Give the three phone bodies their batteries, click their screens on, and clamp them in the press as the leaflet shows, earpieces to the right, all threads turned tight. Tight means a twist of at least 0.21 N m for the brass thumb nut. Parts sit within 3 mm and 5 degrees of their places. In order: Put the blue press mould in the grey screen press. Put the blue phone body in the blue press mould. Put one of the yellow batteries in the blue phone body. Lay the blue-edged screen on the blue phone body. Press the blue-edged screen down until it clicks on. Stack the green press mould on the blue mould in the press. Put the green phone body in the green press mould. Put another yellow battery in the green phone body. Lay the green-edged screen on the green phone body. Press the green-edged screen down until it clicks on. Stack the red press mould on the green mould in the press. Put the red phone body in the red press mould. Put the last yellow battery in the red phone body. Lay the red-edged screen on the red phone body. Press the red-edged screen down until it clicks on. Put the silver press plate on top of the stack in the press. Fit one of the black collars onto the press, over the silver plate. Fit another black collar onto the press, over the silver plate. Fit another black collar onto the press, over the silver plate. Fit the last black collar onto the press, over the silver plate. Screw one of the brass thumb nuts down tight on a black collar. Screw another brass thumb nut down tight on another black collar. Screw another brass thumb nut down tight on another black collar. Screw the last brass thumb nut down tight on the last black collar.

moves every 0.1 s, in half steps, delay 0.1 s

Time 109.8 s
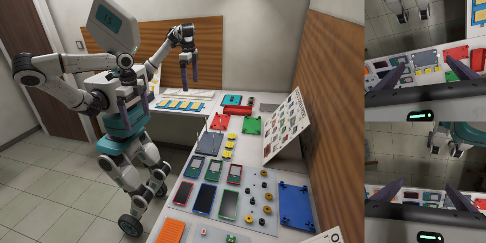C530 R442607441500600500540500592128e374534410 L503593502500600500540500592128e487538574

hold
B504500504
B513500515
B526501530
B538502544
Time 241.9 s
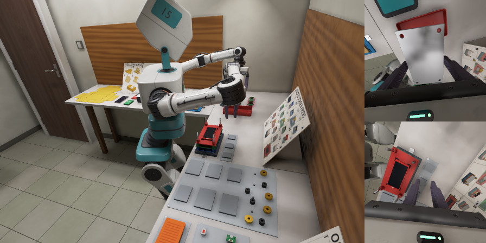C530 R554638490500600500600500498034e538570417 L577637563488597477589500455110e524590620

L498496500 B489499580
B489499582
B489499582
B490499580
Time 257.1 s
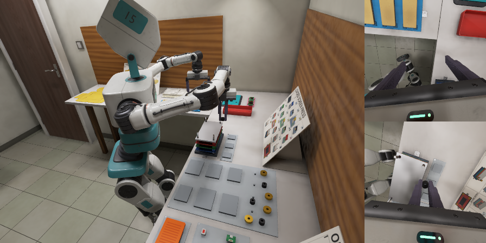C530 R544642492500600499599500484018e516576422 L516637566500600500599500487122e458588611

R495500552502492499500
R498520526500496498500
R500526510
hold
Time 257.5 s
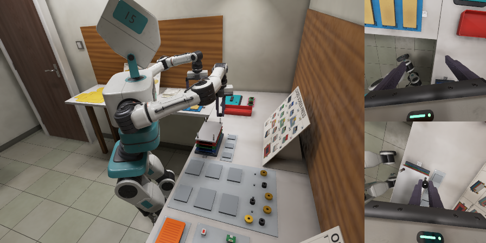C530 R542643504500600499600500491018e515576434 L516637566500600500599500487122e458588611

R500504500
hold
hold
R500502500
R500506500
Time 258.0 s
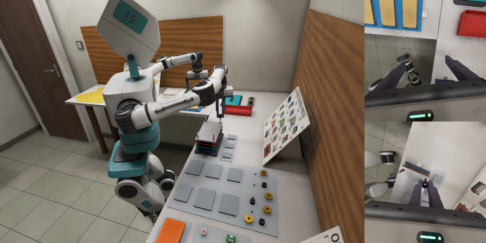C530 R542644504500600500600500491018e515577434 L516637566500600500599500487122e458588611

R500510500
R500512500
R500512500
R500512500
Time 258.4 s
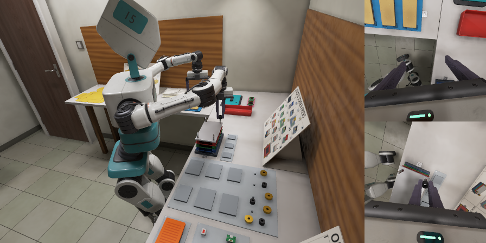C530 R542646504500600500600500491018e515578434 L516637566500600500599500487122e458588611

R500512500
R500512500
R500512500
R500512500
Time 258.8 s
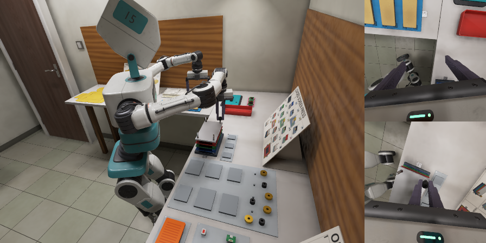C530 R542649504500600500600500491018e515580434 L516637566500600500599500487122e458588611

R500510498
R500510498
R500512500
R500512500
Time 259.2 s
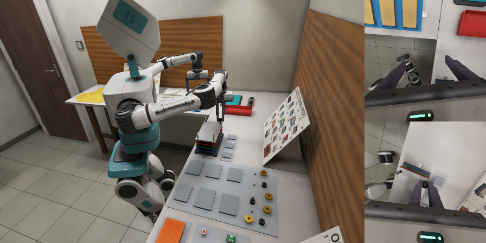C530 R542651504500600500600500491018e515581434 L516637566500600500599500487122e458588611

R500510500
R500510500
R500512500
hold
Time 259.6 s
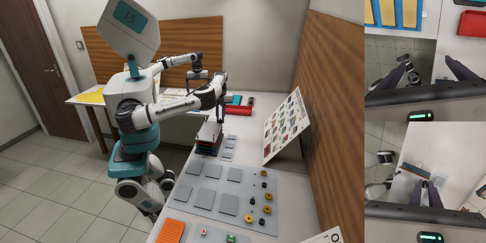C530 R542653504500600500600500491018e515582434 L516637566500600500599500487122e458588611

hold
R500502500
hold
R500502500500500500514
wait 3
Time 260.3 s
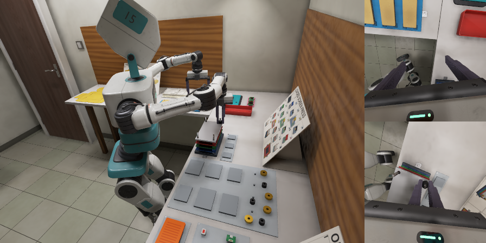C530 R542654504500600500600500491018e516582434 L516637566500600500599500487122e458588611

hold
hold
R500490500
R500466500
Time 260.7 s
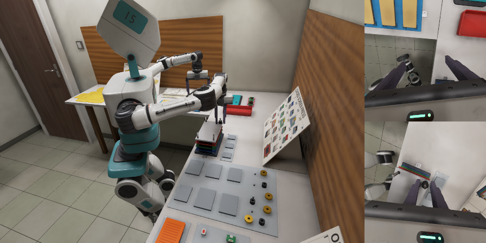C530 R542655504500600500600500491032e516583434 L516637566500600500599500487122e458588611

R501450496
R502456482500502500500
R503474462500506500500
R508496436500512500500
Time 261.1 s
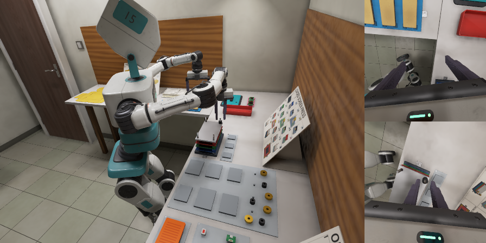C530 R543646502500600500600500490032e515578432 L516637566500600500599500487122e458588611

R508512416500516500500
R509520403500518502500
R511522398500518502500
R511524396500518502500
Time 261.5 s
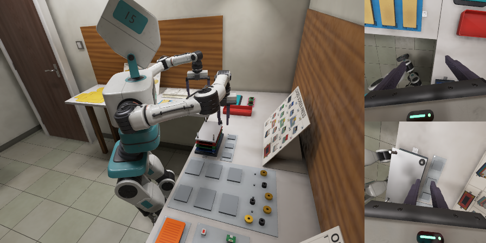C530 R544647488501600500598499481032e516578415 L516637566500600500599500487122e458588611

R511522396500518500500e483504411
R511522398500518500500e477502416
R511522398500518502500
R511522396500518502500
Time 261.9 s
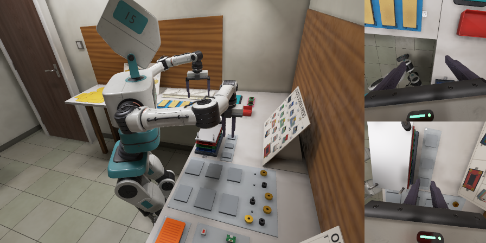C530 R547653462501600501594500466032e513580395 L516637566500600500599500487122e458588611

R511522396498518500500
R511522396498518500500
R511524398500518502500
R511524396500518502500
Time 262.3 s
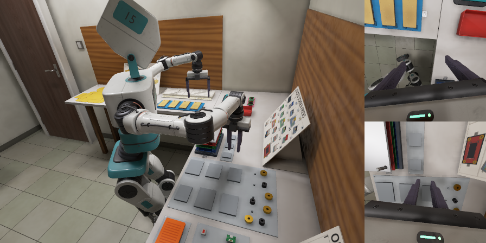C530 R549657440501600500589500454032e505583379 L516637566500600500599500487122e458588611

R511522396498518500500
R511522398498518500500e460504453
R511522398500518500500
R513522396500520500500
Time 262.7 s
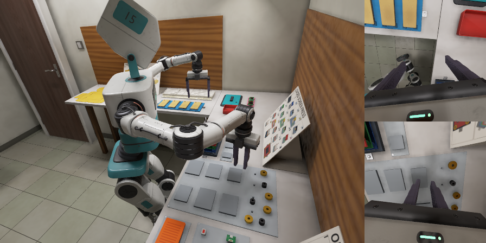C530 R552662417500600500581500442032e496586367 L516637566500600500599500487122e458588611

R511522398498520500500
R510522400498518500500
R510518410500516500500
R507514430500512500500
